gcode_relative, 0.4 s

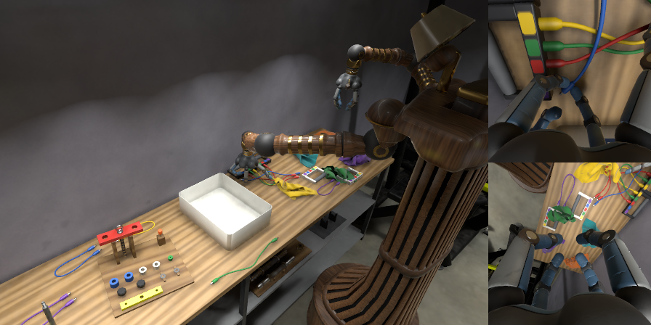R 536 -124 486, 0 0 -100, 98 -20 0, 44, tips 0 -32 178, 31 0 179, 0 31 178, -32 0 179. L 781 331 17, 1 0 -100, -61 -79 -1, 163, tips 0 148 155, 14 0 177, 0 -34 132, -15 0 178. Base. Camera -479 1331 1170, 66 -52 -54, -59 -81 5

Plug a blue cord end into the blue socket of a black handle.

T1 G91 G1 X0.0 Y0.0 Z0.0 A0.0 B0.0 C0.0 S43.6
T2 G91 G1 X0.6 Y-0.4 Z3.7 A0.0 B0.0 C0.0 S162.6
T2 M100 (index) 1.0 0.0 -0.2
T2 M100 (ring) -1.1 -0.1 0.1
